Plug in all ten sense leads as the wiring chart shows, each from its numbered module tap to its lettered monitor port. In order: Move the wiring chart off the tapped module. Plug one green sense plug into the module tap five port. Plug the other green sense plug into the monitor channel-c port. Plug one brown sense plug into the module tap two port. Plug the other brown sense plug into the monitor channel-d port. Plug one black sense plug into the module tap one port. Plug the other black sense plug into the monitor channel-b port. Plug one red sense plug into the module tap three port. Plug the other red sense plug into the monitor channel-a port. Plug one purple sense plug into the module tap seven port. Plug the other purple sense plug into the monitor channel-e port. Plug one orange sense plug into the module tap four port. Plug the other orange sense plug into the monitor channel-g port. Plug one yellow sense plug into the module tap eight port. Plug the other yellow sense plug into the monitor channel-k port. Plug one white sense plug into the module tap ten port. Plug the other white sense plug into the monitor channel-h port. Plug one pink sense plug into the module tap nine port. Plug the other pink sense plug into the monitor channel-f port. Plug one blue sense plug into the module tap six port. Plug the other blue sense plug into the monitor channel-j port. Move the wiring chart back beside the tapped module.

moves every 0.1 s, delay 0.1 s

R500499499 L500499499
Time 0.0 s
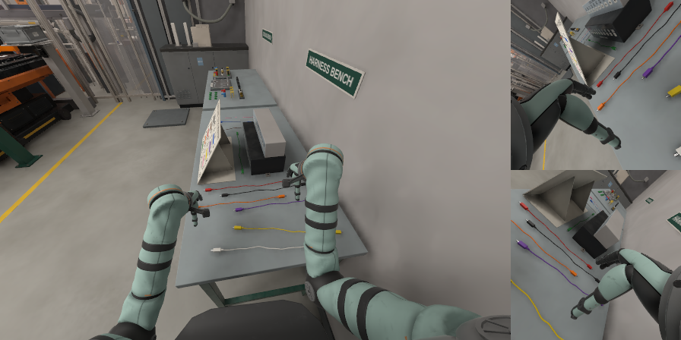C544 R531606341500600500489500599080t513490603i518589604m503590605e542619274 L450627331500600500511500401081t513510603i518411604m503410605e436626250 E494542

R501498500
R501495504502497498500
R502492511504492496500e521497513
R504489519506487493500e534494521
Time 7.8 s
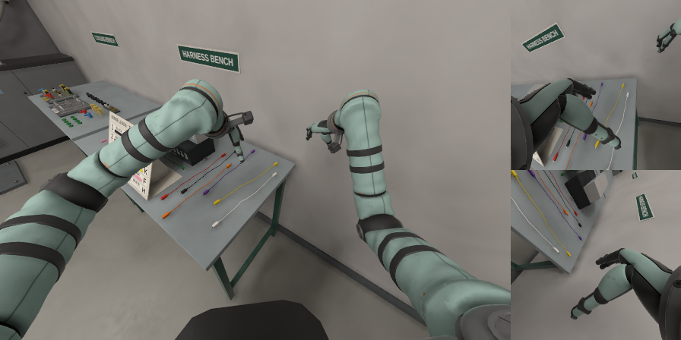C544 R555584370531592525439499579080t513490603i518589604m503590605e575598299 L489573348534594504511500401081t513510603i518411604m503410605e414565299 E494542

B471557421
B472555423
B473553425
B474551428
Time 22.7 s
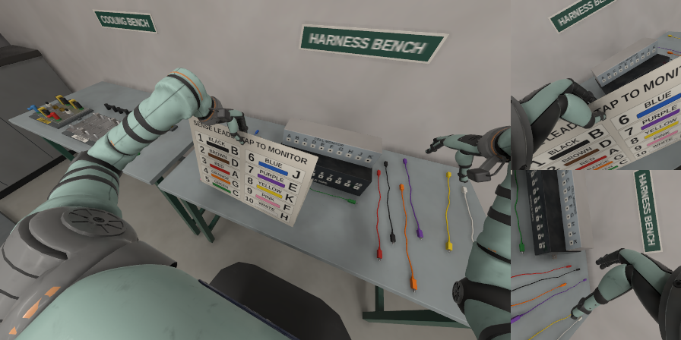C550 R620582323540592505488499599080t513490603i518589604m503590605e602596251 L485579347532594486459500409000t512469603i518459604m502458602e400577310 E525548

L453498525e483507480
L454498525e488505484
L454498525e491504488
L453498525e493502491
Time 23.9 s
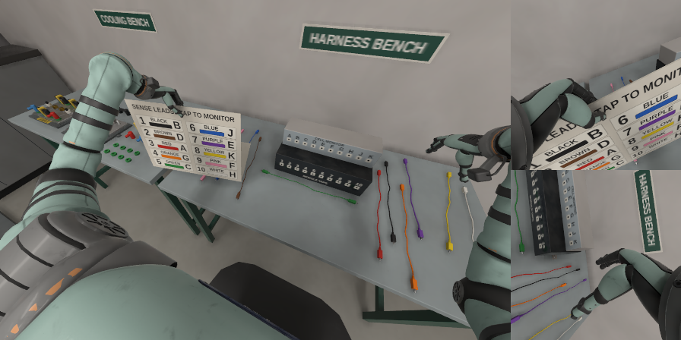C550 R620581322540592505488500599080t513490603i518589604m503590605e602595251 L435579383535594498497499400000t512469603i518460604m502458602e393577302 E525548

L497497516501475500500e506495509
L496497516501475500500
L497497517501474501500
L497497517501474501500
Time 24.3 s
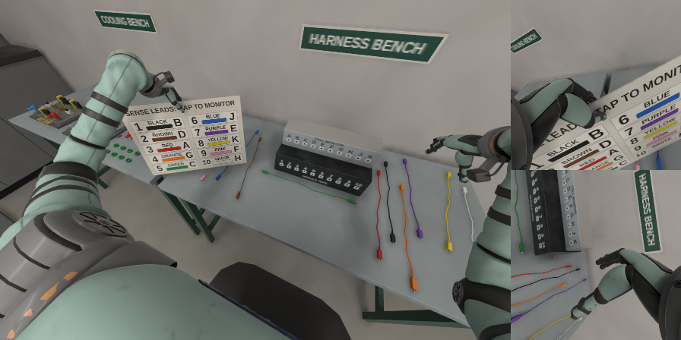C550 R620582323540592505488500599080t513490603i518589604m503590605e602596251 L432580392532594513539499408000t512469603i518460604m502458603e395574307 E525548

L497496516501475500500
L497497516501475500500
L497497516501475500500
L498497516500475500500
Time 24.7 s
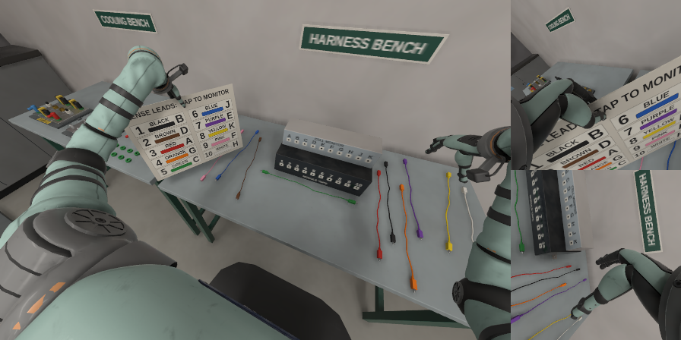C550 R620582323540592505488500599080t513490603i518589604m503590605e602596251 L430580400525594524570499429000t512469603i518459604m502459602e402571314 E525548

L498497515500477500500
L499496513501479501500
L499496510501483501500
L499497507501487501500
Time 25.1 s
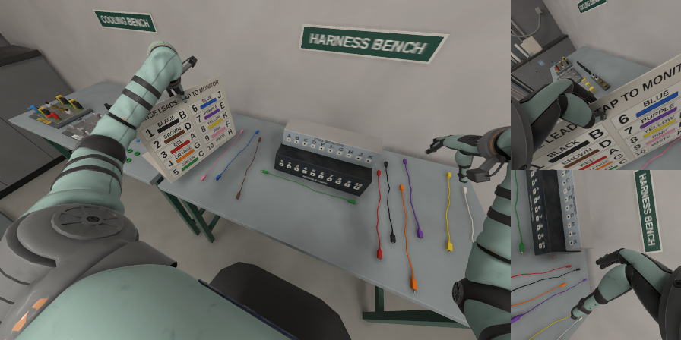C550 R620582322540592505488500599080t513490603i518589604m503590605e602596251 L429580407517594529587499451000t512469603i518459604m502459602e411569321 E525548

L500497502
L501496499501498500500
hold
hold
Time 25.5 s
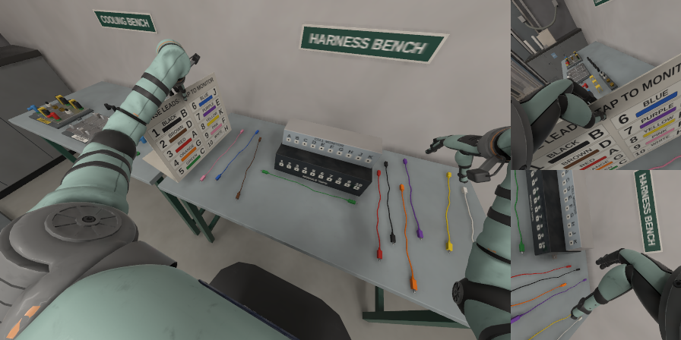C550 R620582322540592505488500599080t513490603i518589604m503590605e602596251 L428579409514594531591500459000t512469604i518460604m502459602e413569323 E525548

Li498518490m502510494
hold
L501497497
L502497496m500507496
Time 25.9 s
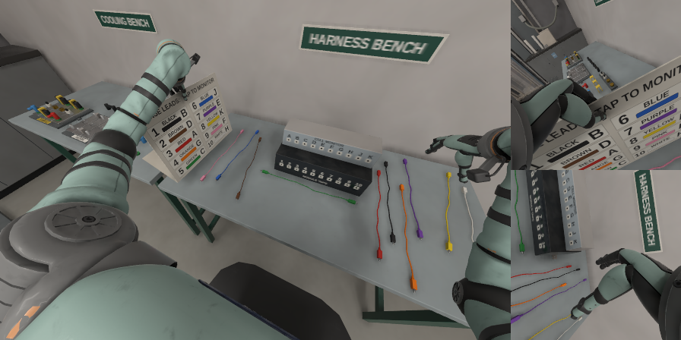C550 R620582322540592505488500599080t513490603i518589604m503590605e602596251 L428580408514594531591500459000t512469604i517460604m505459603e413569323 E525548

hold
Lm498506497
hold
hold
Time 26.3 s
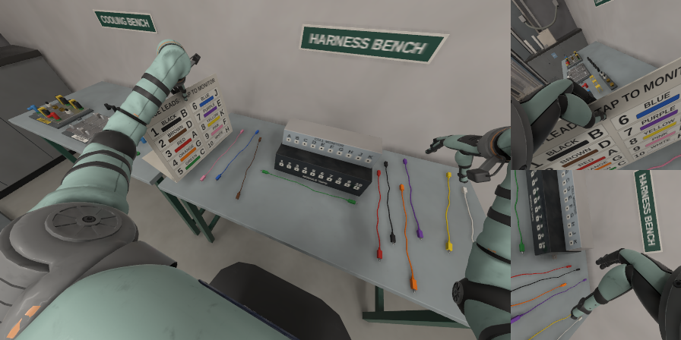C550 R620582322540592505488500599080t513490603i518589604m503590605e602596251 L429580408514594532591500459000t512469603i517459604m505458603e413569323 E525548

L502507498500497500500m501509494
L503517498500494500500
L502519498500495501500
L499517499500497501500t506472485m502510494
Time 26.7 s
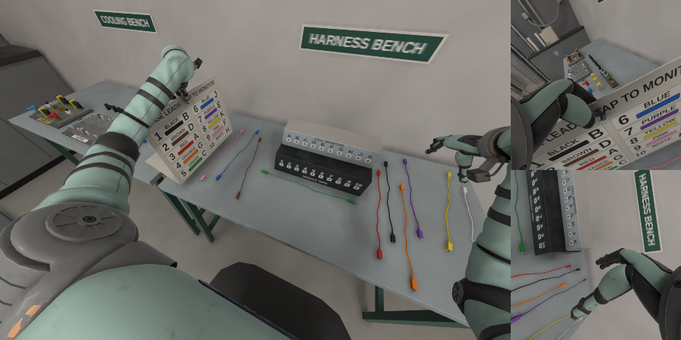C550 R620582322540592505488500599080t513490603i518589604m503590605e602596251 L429585408513594532593500464000t512469603i517459604m502459603e415572323 E525548

L491514502500499500500
L484509505
L481506506m500507496
L480505507
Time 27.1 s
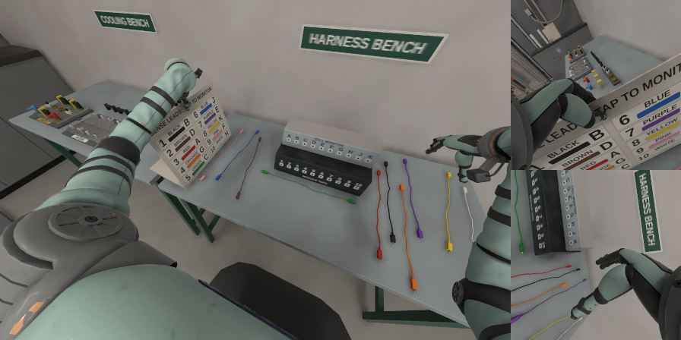C550 R620582322540592505488500599080t513490603i518589604m503590605e602596251 L424592410512594532594500466000t513469604i517459605m505459603e413573322 E525548

L481506506
L483506506
L485506506
L486507505
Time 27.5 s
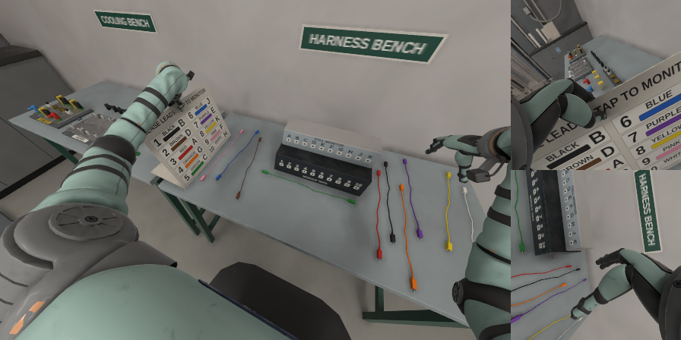C550 R620582323540592505488500599080t513490603i518589604m503590605e602596251 L416595414512594532594499466000t513469603i517459605m506458603e412571322 E525548

L486507505
L487507505
L492504503
L498501500
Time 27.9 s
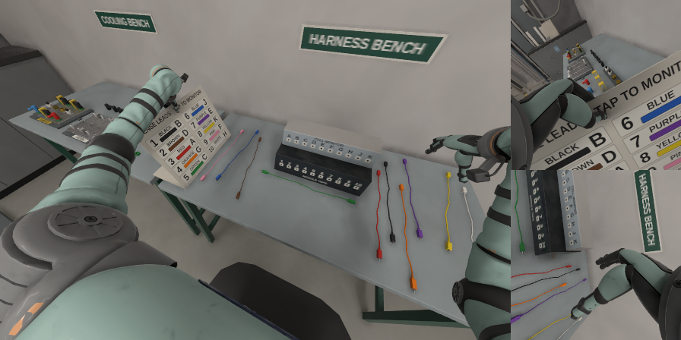C550 R620582323540592505488499599080t513490603i518589604m503590605e602596251 L410598417514594531594498465000t514470604i517459605m506459603e412570322 E525548

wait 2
Lt501484494i499510496m499504498
Lt500501500i500501500m500501500
L500501499i500499500m500499500
Lt500501500i501499500m501498500
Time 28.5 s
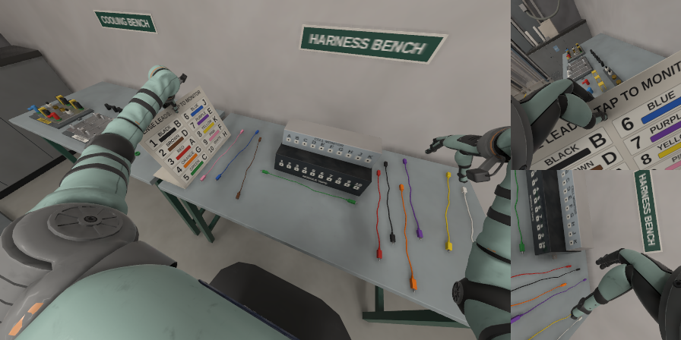C550 R620582323540592505488500599080t513490603i518589604m503590605e602596251 L409598417513594532594499466003t514472604i517456605m506458603e412570322 E525548

Lt500501500i500499500m501497500
Lt500502500i500498500m501497500
L502498498t500508500i500488499m500491501
Lt499515500i500484499m499486501
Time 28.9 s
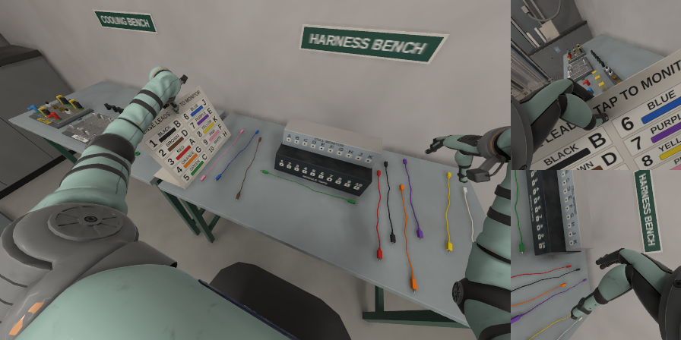C550 R620582323540592505488500599080t513490603i518589604m503590605e602596251 L410599417512594532594500466013t514476604i517451605m507451604e412571322 E525548

Lt499515500i500481500m498483501
Lt499509500m499488501
Lt500503501m499492501
Lm498496500
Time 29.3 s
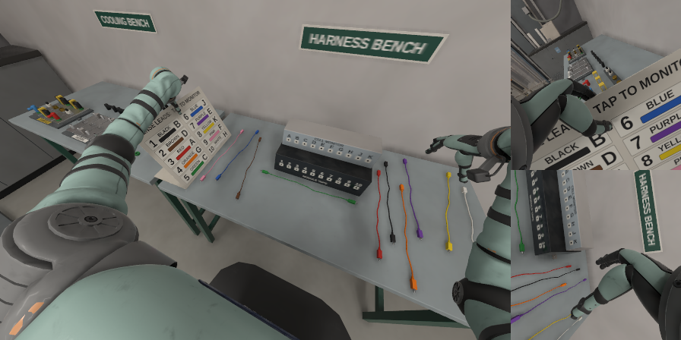C550 R620582322540592505488500599080t513490603i518589604m503590605e602596251 L409599417512594532594500466040t513488604i517435605m505436605e412571322 E525548

Lt500499500m498498500
hold
hold
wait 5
L501490498
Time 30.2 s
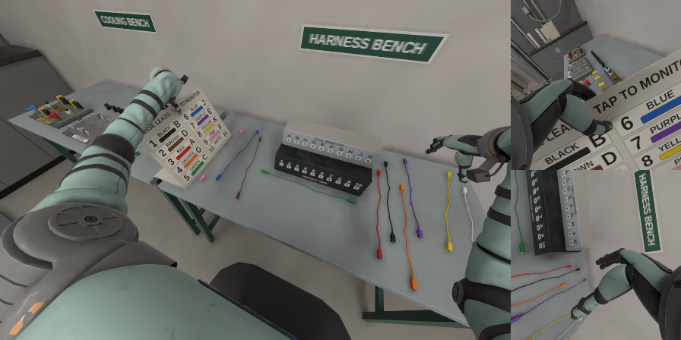C550 R620582322540592505488500599080t513490603i518589604m503590605e602596251 L410598417512594532594500466040t513487604i517435605m504435605e412571322 E525548

L501476498
L500465498
L500460498
L501461498
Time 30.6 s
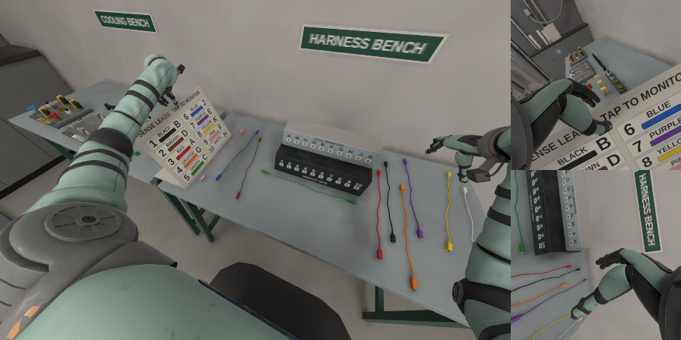C550 R620582322540592505488500599080t513490603i518589604m503590605e602596251 L409583417512594532594500466040t513487604i517435605m504435605e413566323 E525548

L501467498
L501477498
L500489499
L500496499
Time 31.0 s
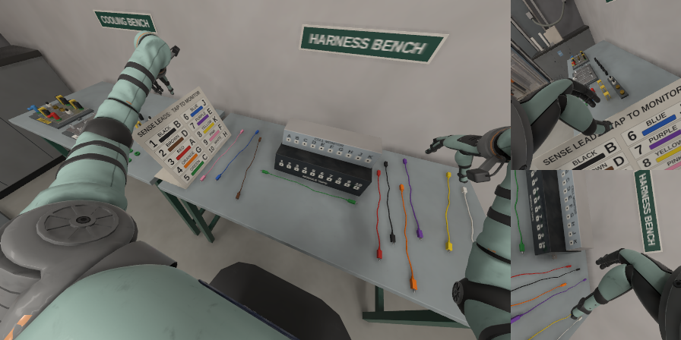C550 R620582323540592505488500599080t513490603i518589604m503590605e602596251 L409576417512594532594500466040t513487604i517435605m504435605e414562325 E525548

hold
hold
E491501
E468505
E439509
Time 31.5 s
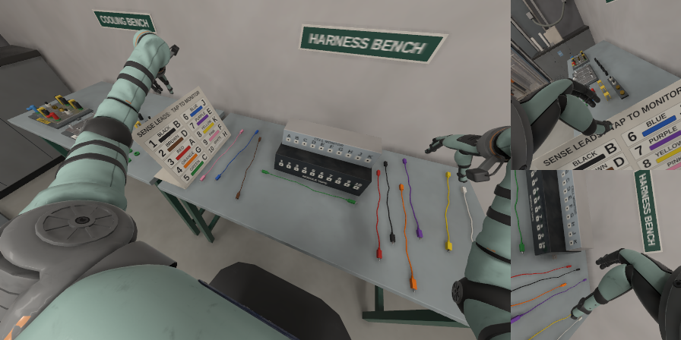C550 R618582325540592506486500599080t513490603i518589604m503590605e602596253 L406576415511594532595500468040t513487604i517435605m504435605e412561323 E524548

E417511
E415511
L501498498 E434509
hold
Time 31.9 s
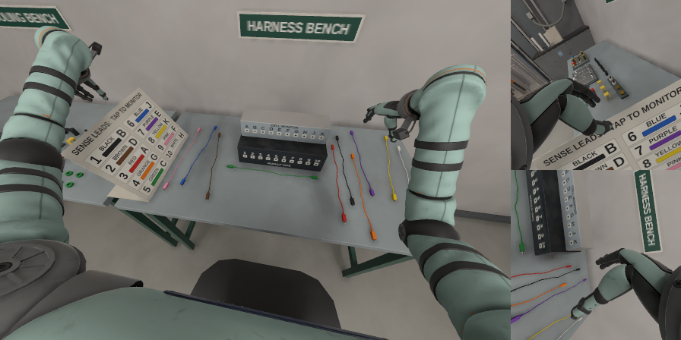C553 R576581361535592520451500587080t513490603i518589604m503590605e586594288 L345575369499594534600500504040t513487604i517435605m504435605e384560286 E503551

hold
hold
hold
hold
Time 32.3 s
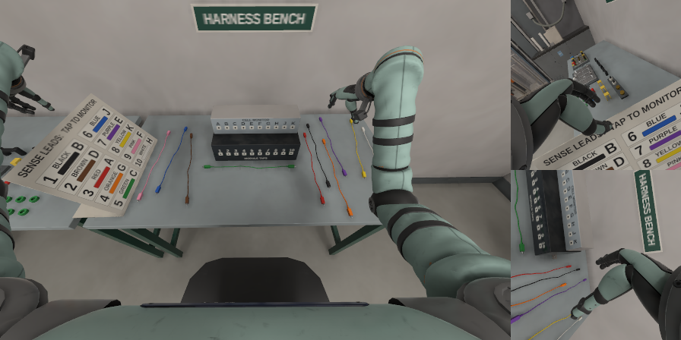C553 R568580366534592522446500584080t513490603i518589604m503590605e583594293 L337575360497594534600500509040t513487604i517435605m504435605e381560279 E500551

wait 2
Lt500501500i500499500
Lt500506501i500493501m500508497
Lt500514501i498484501m500521483
Lt500520500i496482500m501527467
Lt500518498i496484497m502520463
hold
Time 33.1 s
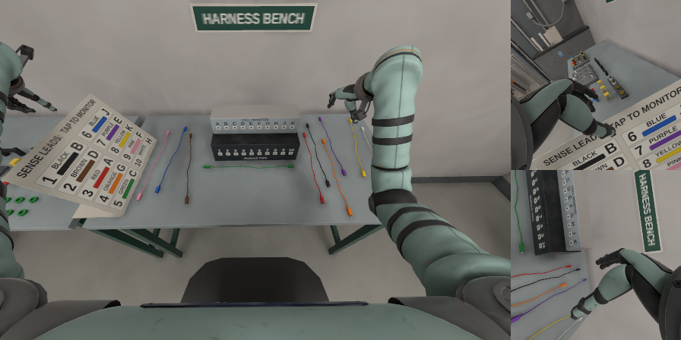C553 R568580366534592522446500584080t513490603i518589604m503590605e583594293 L337575360497594534600500509055t513505605i514415605m505462575e381560279 E500551

hold
Lm500500496
hold
hold
hold
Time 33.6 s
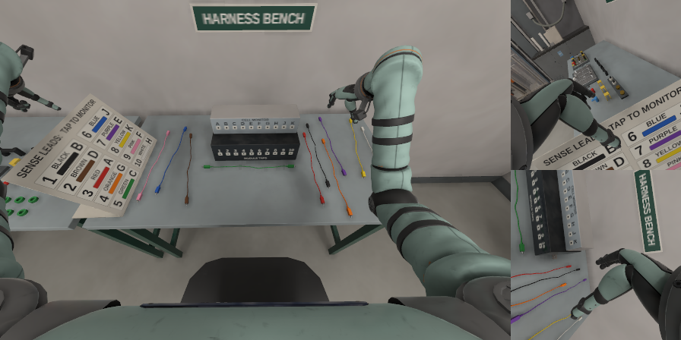C553 R568580366534592522446500584080t513490603i518589604m503590605e583594293 L337575360497594534600500509059t513510603i513415605m505463563e381560279 E500551

L503499499500501500500t500498501i499500500
L513505500499505500500t500489501i500506500
L525513501497511500500t500484501i500511500
L537520502495516500500i500511500e497514491
L546525503493520500500t500489500i500510500
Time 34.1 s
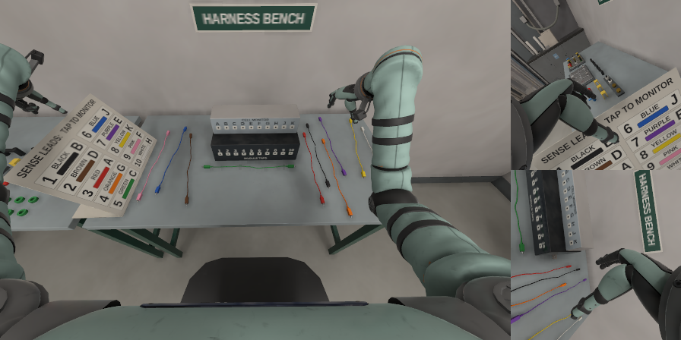C553 R568580366534592522446500584080t513490603i518589604m503590605e583594293 L347581362501595530600501494040t513497605i513425605m505463563e380565276 E500551

L550528503493522501500t500488500i500512500
L552529503493523501500t500486500i500511500
L552530504493523501500t500489500i500511500
L552530504493523502500t500493499i500507499m500500499
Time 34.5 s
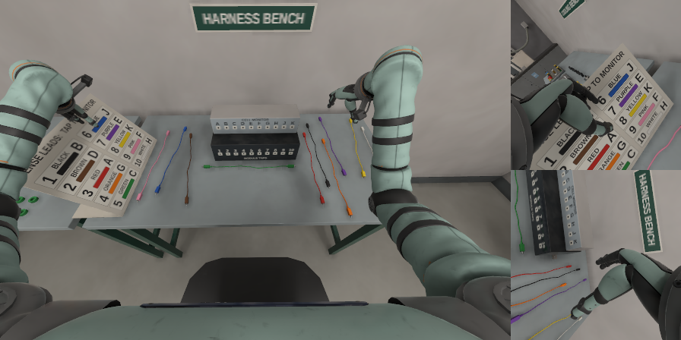C553 R568580366534592522446500584080t513490603i518589604m503590605e583594293 L367593363506598520594501465023t513485605i513436606m505463563e381573274 E500551

L553530504493523503500t500502500i500502500
L553530504494523503500t500499500i500501500
L553529504495523504500t500490498i501512497m500500499
L552529504495523505500t500499500i500501500m500500501
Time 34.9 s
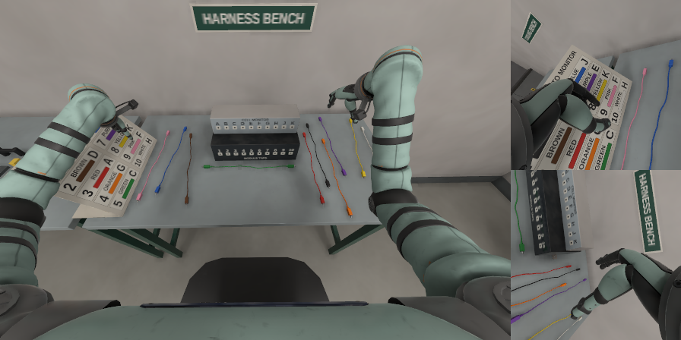C553 R568580366534592522446500584080t513490603i518589604m503590605e583594293 L390607365506600507576501435018t513482604i513441605m505463562e386581276 E500551

L552529503495523505500t501493499i501507499m500501500
L552529503496523505500t500504501i499494501m500500501
L552530503497523505500
L552530503497523505500
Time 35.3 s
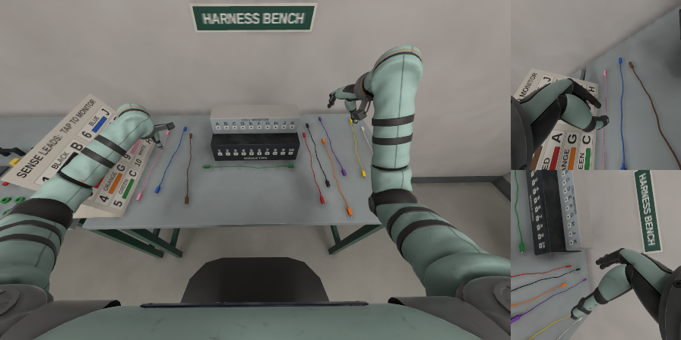C553 R568580366534592522446500584080t513490603i518589604m503590605e582594293 L415623367497600499544500410012t513478604i513443605m505463562e393587280 E500551

L552529503497522506500
L552529503498522506500e523508513
L549529502499521506500e522507512
L542528502500518505500
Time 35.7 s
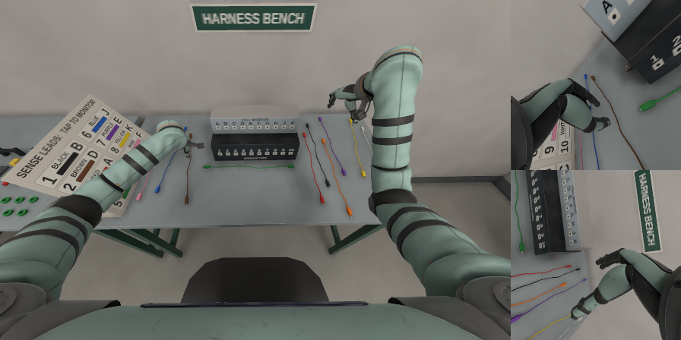C553 R568580366534592522446500584080t513490603i518589604m503590605e582594293 L435635369487599497516499401015t513480604i513441605m505463562e404592285 E500551

L525524501501511503500
L508519499501504501500
L501512498
L499505499
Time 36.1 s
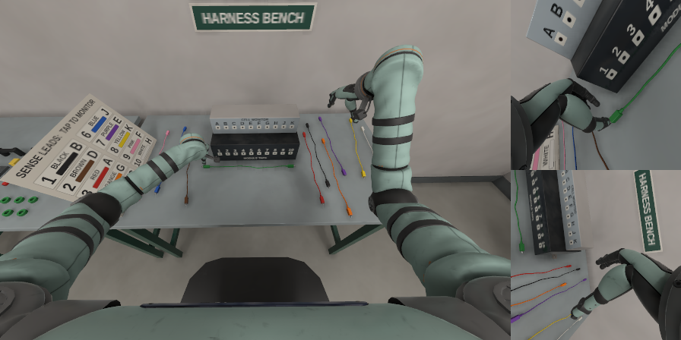C554 R568580365534592522446499584080t513490603i518589604m503590605e582594293 L444646369483598500502500400015t513480604i513441605m505463562e408595286 E500551

hold
hold
hold
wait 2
L499498499
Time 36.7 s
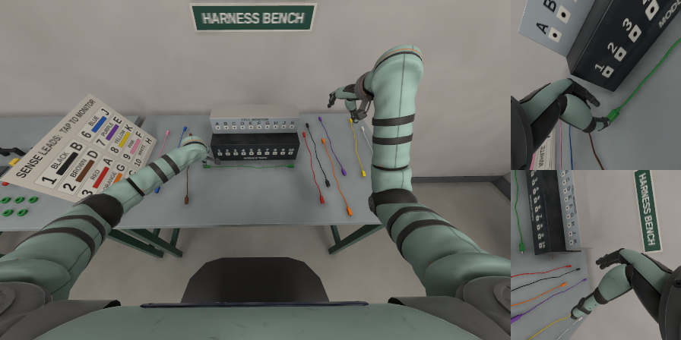C554 R568580365534592522446499584080t513490603i518589604m503590605e582594293 L444646370483599500502500400015t513480604i513441605m505463562e408595286 E500551

L498498499500501500500
hold
hold
hold
L500508499
